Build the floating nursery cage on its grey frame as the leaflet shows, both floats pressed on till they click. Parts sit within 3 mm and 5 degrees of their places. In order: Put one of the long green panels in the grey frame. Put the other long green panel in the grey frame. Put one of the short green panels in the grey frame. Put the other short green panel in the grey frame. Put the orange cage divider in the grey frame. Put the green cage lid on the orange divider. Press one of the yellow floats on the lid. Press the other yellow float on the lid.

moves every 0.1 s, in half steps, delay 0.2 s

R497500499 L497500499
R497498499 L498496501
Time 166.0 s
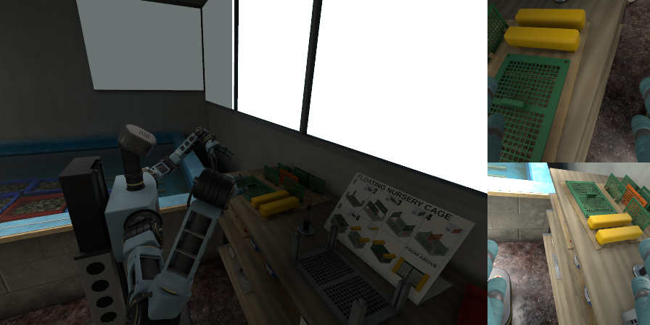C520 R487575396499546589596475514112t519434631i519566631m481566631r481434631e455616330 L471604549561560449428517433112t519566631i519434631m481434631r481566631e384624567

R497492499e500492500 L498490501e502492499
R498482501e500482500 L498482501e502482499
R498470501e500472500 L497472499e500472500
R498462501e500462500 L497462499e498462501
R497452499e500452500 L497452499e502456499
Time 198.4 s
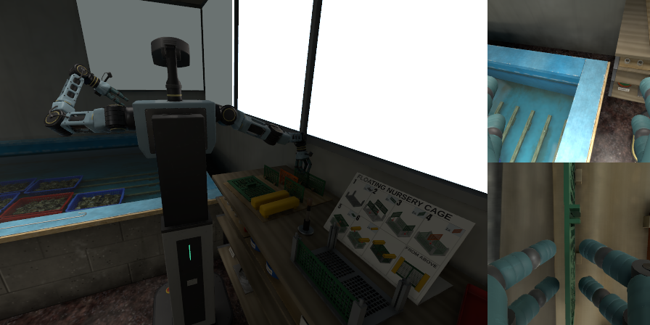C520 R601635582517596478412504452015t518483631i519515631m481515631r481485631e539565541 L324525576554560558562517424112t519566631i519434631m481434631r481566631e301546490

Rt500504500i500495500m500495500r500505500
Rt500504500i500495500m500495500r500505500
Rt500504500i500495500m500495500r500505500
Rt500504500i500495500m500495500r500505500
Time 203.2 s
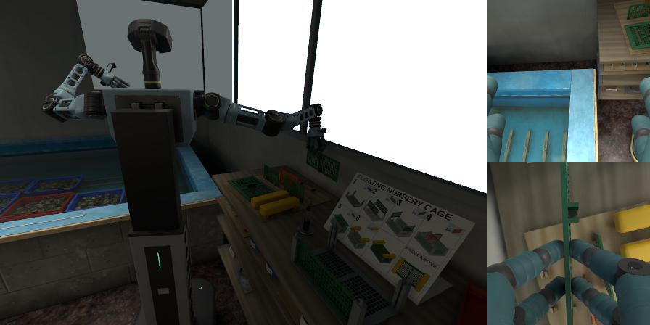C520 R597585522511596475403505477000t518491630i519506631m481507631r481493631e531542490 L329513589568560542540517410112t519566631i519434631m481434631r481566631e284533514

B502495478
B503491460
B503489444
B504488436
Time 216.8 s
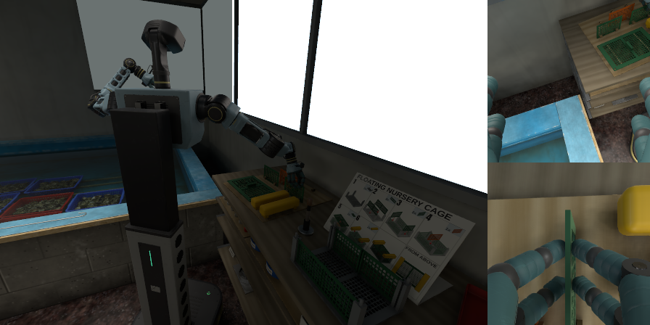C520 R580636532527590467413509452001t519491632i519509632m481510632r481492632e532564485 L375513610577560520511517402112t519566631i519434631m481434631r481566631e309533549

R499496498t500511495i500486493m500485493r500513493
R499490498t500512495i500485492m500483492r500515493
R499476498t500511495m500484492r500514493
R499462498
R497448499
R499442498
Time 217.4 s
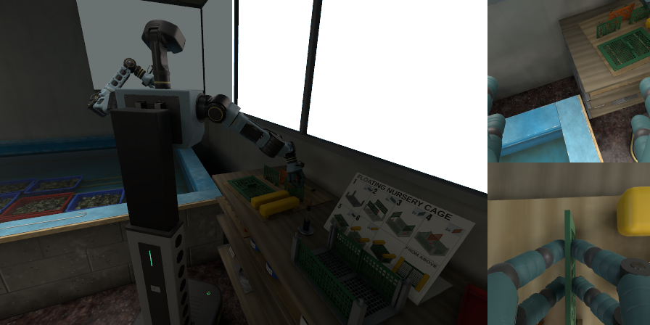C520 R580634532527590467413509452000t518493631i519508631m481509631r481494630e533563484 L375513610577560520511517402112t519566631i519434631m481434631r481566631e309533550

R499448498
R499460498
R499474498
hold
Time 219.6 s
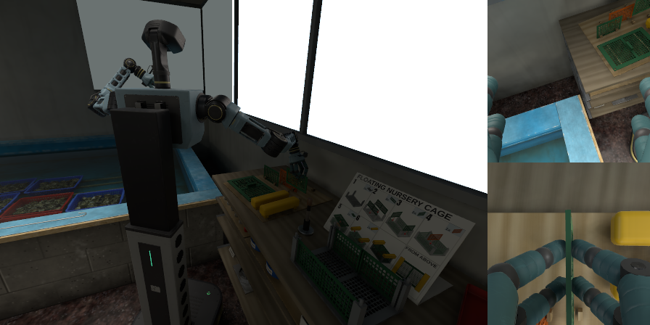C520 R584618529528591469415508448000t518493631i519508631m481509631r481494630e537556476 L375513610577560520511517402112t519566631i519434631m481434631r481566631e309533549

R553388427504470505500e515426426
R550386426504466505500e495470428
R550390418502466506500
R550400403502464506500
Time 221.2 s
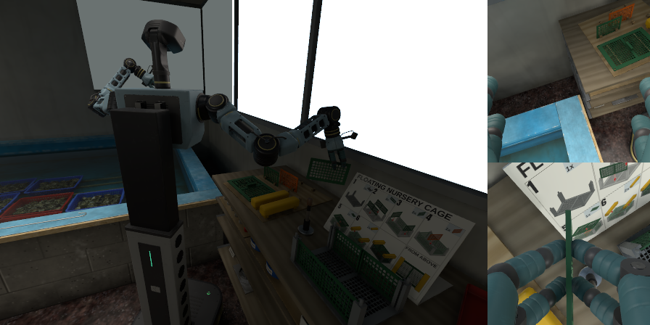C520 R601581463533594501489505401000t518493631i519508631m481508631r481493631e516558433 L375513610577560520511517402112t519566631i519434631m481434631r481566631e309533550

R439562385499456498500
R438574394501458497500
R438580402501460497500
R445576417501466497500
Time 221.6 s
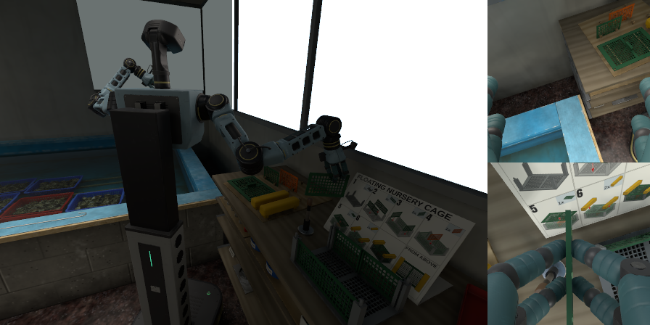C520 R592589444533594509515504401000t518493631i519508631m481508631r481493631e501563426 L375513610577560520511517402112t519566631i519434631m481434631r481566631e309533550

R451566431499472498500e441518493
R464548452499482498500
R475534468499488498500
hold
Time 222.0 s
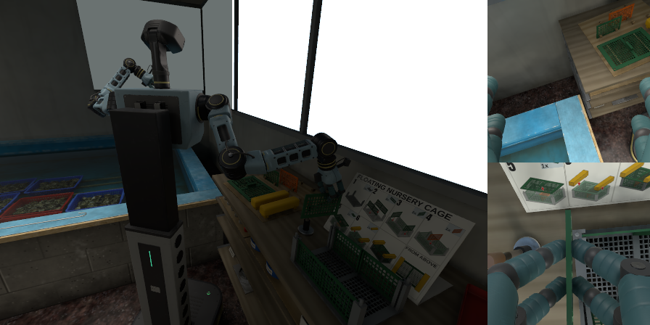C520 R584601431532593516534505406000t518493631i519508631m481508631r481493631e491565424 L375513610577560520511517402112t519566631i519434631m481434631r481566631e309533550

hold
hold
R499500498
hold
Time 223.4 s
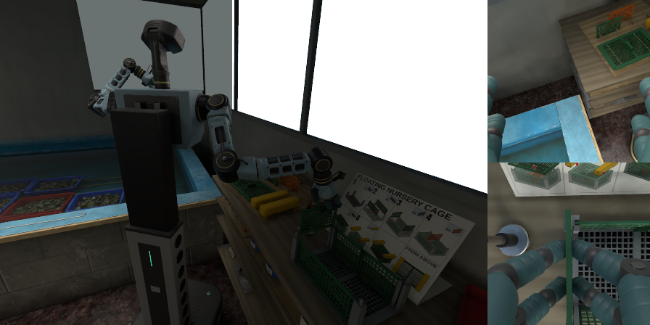C520 R582611429533593517538504408000t518493631i519508631m481508631r481493631e488568425 L375513610577560520511517402112t519566631i519434631m481434631r481566631e309533550

R494518495503500491500
R493516498
R495512497503500495500
hold
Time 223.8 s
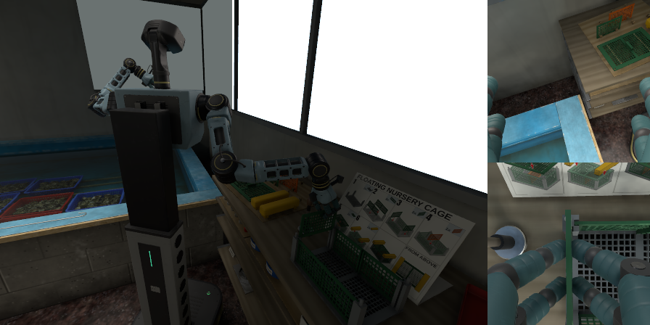C520 R581614428537591518538503408000t518493631i519508631m481508631r481493631e485570426 L375513610577560520511517402112t519566631i519434631m481434631r481566631e309533550

hold
hold
hold
hold
R500504500
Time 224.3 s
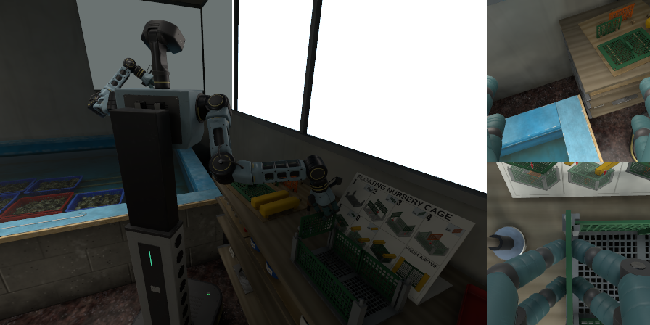C520 R581615428538591519538504408000t518493631i519508631m481508631r481493631e485570427 L375513610577560520511517402112t519566631i519434631m481434631r481566631e309533550

R500510500
R500526500497502499500
R500540500e497516516
R498558501
R498568501
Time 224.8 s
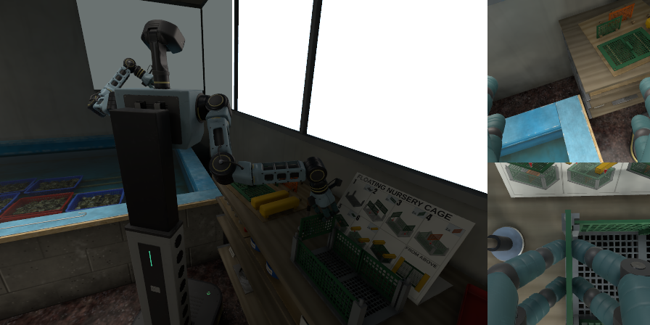C520 R581618428538591518538503407000t518493631i519508631m481508631r481493631e484571427 L375513610577560520511517402112t519566631i519434631m481434631r481566631e309533550

R497574499
R499572498
R499562498
R500548500
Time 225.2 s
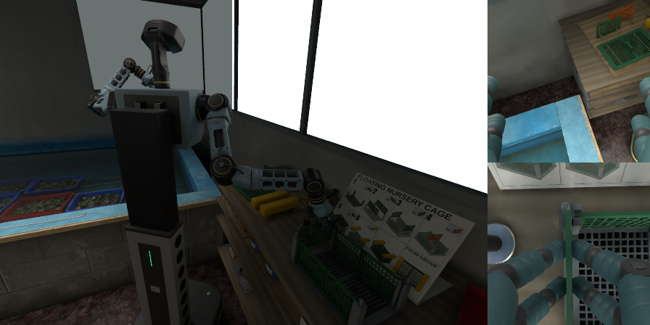C520 R581629428538591518538503407000t518493631i519508631m481508631r481493631e485574430 L375513610577560520511517402112t519566631i519434631m481434631r481566631e309533550

R500532500
R500518500e503510510
R499510498
hold
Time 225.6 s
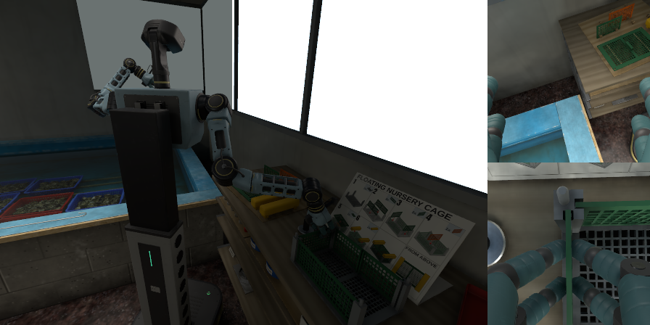C520 R581636428538591518538502407000t518493631i519508631m481508631r481493631e486575432 L375513610577560520511517402112t519566631i519434631m481434631r481566631e309533550

hold
Ri501484491m501485492r501513493
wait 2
R500500500t500505498i500492496m500492497r500507497
R500496500t500500501i500500501m500500501r500500501
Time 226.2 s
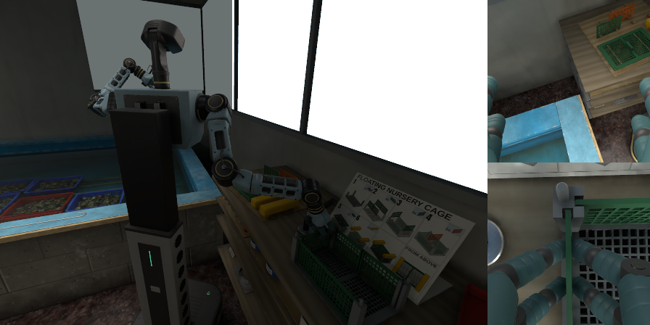C520 R581636428538591518538502407000t518493631i519508630m481508631r481493630e486576433 L375513610577560520511517402112t519566631i519434631m481434631r481566631e309533550

R500484500t500498500i500502500m500502500r500498500
R500468500t500496500i500504500m500504500r500496500
R499446503t500489499i500510499m500510499r500489499
R498426507497498499500t500484500i500515500m500514500r500484500
R498408520494494500500t500488500i500512500m500511500r500487500e492482481
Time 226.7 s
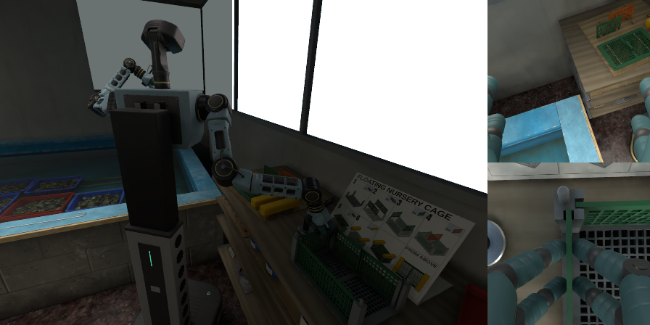C520 R581633428538591518538502407005t518490631i519511631m481512631r481490631e485575431 L375513610577560520511517402112t519566631i519434631m481434631r481566631e309533550

R496396535489490499500i500507500
R497390558485484498500
R494392575482478497500
R492404597478472496500e510482484
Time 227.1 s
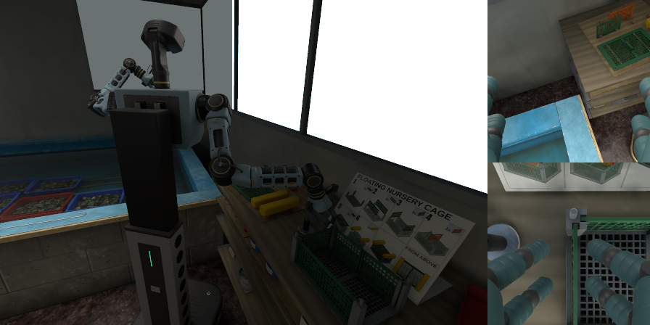C520 R580619432538591515541498409031t518476631i519524631m481524631r481476631e483572428 L375513610577560520511517402112t519566631i519434631m481434631r481566631e309533550

R488418610477468494500e518486490
R484440624477464493500e522492497
R483460635477462493500e528494502
R479478643479460492500e533496506
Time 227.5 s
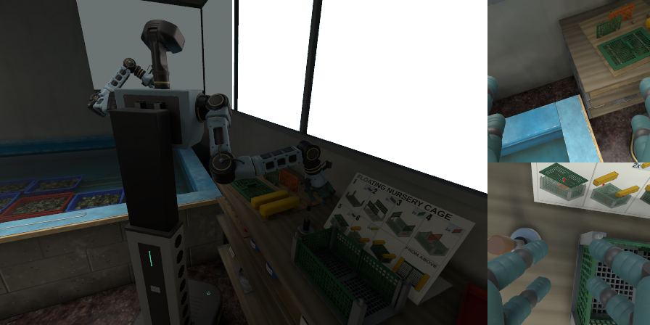C520 R579603447539592510553486417032t518476631i519524631m481524631r481476631e485569426 L375513610577560520511517402112t519566631i519434631m481434631r481566631e309533550

R479490647481458491500e541498510
R474498646484456490500e544502514
R472502647489456491500e550502518
R470506645491456492500e553504521
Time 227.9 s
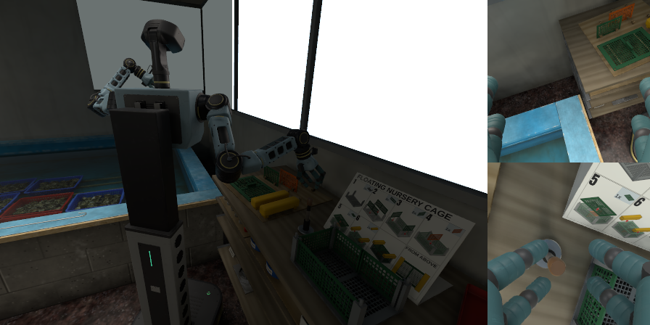C520 R576599470542591507569473433032t518476631i519524631m481524631r481476631e492568427 L375513610577560520511517402112t519566631i519434631m481434631r481566631e309533550

R469508644494456494500e557502528
R467512644496456495500e561504534
R467514642499456496500e563504541
R467518642501456497500
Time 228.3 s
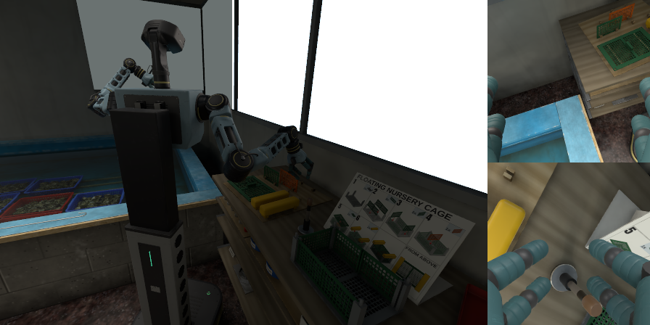C520 R571600494544589512582466453032t518476631i519524631m481524631r481476631e501569431 L375513610577560520511517402112t519566631i519434631m481434631r481566631e309533550

R467520642502456499500
R466524640503456503500
R464526641504456505500e567500569
R464528639504458507500e565500576
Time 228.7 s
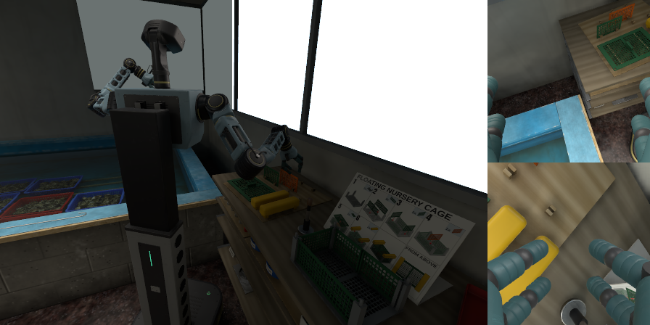C520 R566603518541589521590464474032t518476631i519524631m481524631r481476631e512569440 L375513610577560520511517402112t519566631i519434631m481434631r481566631e309533550

R465530638504458507500e561498584
R465532637503458510500e558496591
R465534637504458511500e549496598
R465536637504460513500e539500607
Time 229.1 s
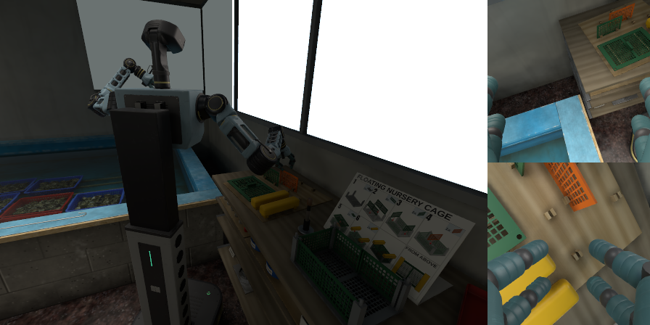C520 R560608541532590530595468495032t518476631i519524631m481524631r481476631e523569453 L375513610577560520511517402112t519566631i519434631m481434631r481566631e309533550

R465536637505460515500e525508614
R467538638505460517500e511514622
R467538636506460519500e494518630
R467538636506460519500e484516637
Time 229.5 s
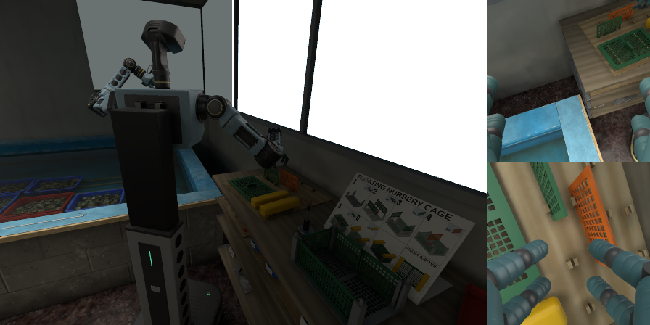C520 R554615563518591537595475516032t518476631i519524631m481524631r481476631e528570471 L375513610577560520511517402112t519566631i519434631m481434631r481566631e309533550

R467538632507462521500e474508640
R470534618506466519500e471498635
R474528600505472517500e470490620
R479518574504480513500
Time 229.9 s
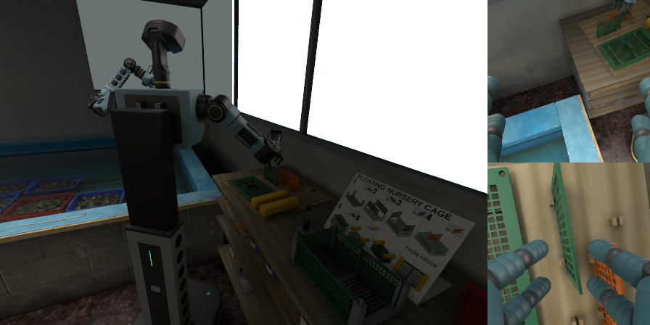C520 R548622585499592540592485536032t518476631i519524631m481524631r481476631e524571492 L375513610577560520511517402112t519566631i519434631m481434631r481566631e309533549

R486512548503486510500
R491504524
R497502509503496501500
hold
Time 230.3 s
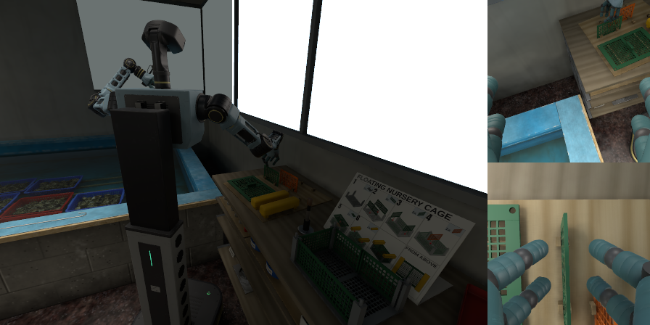C520 R545625597487591541588491547032t518476631i519524631m481524631r481476631e521569505 L375513610577560520511517402112t519566631i519434631m481434631r481566631e309533549

hold
hold
R501512496t500505500i500495500m500494500r500504500
R500528494
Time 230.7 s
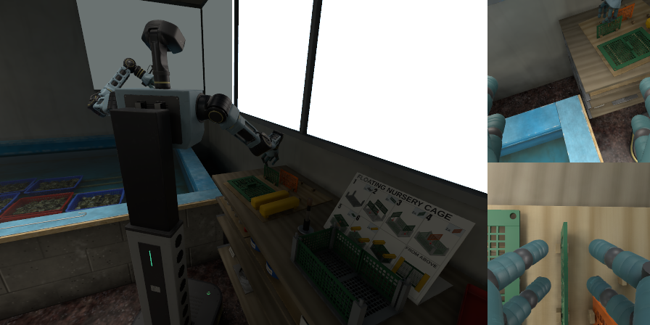C520 R544625598487590541587491548032t518476631i519524631m481524631r481476631e521569505 L375513610577560520511517402112t519566631i519434631m481434631r481566631e309533549

R500542494t500505500r500504500
R498548494t500505500i500495500m500494500r500504500
R499546496t500505500i500495500m500494500r500504500
R499538496t500505500m500494500r500504500
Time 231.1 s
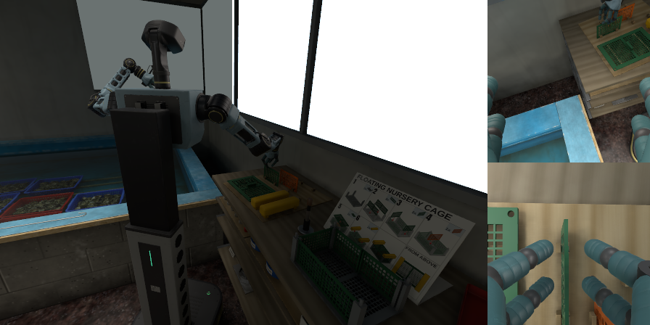C520 R545630598487590541588491548022t518481631i519520631m481519631r481480631e520570506 L375513610577560520511517402112t519566631i519434631m481434631r481566631e309533549

R499524496499500498500t500505500i500495500m500494500r500504500
Rt500505500i500495500m500494500r500504500
Rt500505500m500494500r500504500
Rt500505500i500495500m500494500r500504500
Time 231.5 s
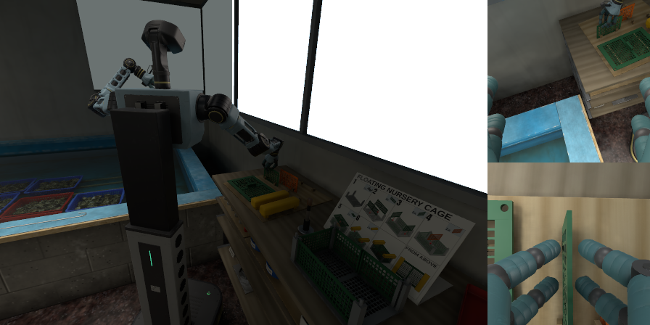C520 R544636598487590541587491548011t518487631i519514631m481512631r481484631e519570507 L375513610577560520511517402112t519566631i519434631m481434631r481566631e309533549

Rt500505500i500495500m500495499r500504500
Rt500501500m500499499r500504500
Rr500504500
Rt500499500i500501500r500504501
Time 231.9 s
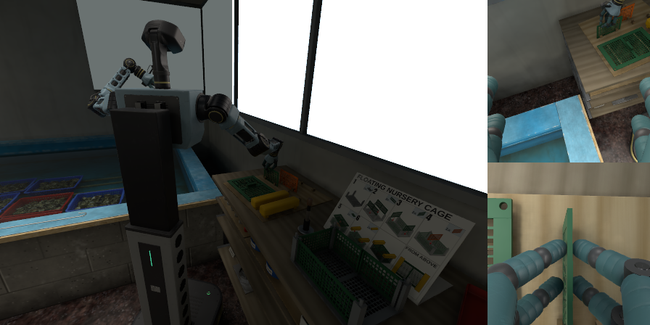C520 R544636597487590541587491548001t518492632i519510631m481508632r481489631e519570507 L375513610577560520511517402112t519566631i519434631m481434631r481566631e309533549

R501496497t500504498i500496498m500495498r500502499
R501492497t500508497i500490496m500489496r500507497
R501480497t500511495i500484492m500483492r500514492
R499466498t500511495i500483492m500483492r500515492
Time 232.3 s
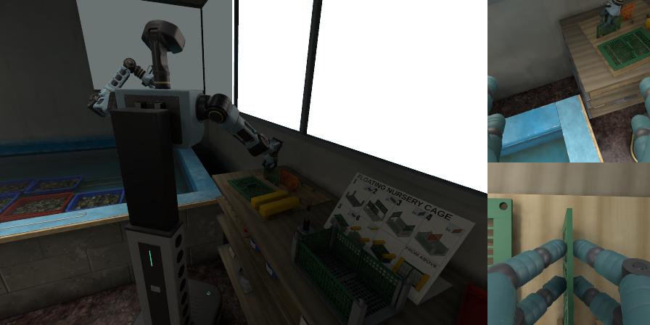C520 R544636597487590541587491548001t518492631i519509631m481508631r481490631e519570507 L375513610577560520511517402112t519566631i519434631m481434631r481566631e309533549

R499446498m500484492
R499428498
R499412498e516488491
R499402496e517486493
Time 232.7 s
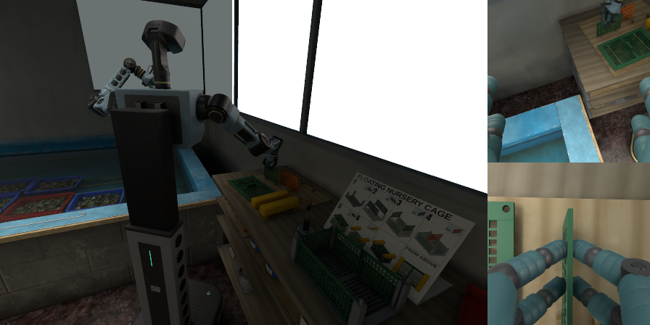C520 R545630598487590541587491548000t518493631i519508631m481506631r481491630e521569505 L375513610577560520511517402112t519566631i519434631m481434631r481566631e309533549

R499394496e516484497
R499394496
R499402498
R499416498
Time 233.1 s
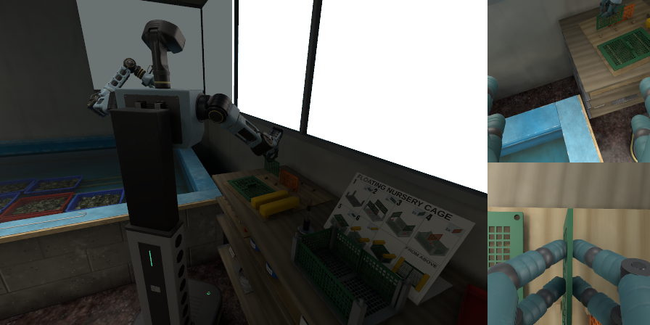C520 R545615597488590541587490548000t518493631i519508631m481506631r481491630e524567503 L375513610577560520511517402112t519566631i519434631m481434631r481566631e309533549

R499436498
R499456498
hold
R499488498
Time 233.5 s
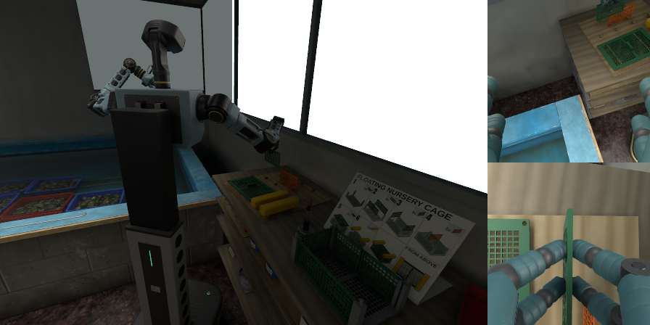C520 R544602597487590541587491548000t518493631i519508631m481506631r481491630e526564503 L375513610577560520511517402112t519566631i519434631m481434631r481566631e309533549

hold
hold
hold
hold
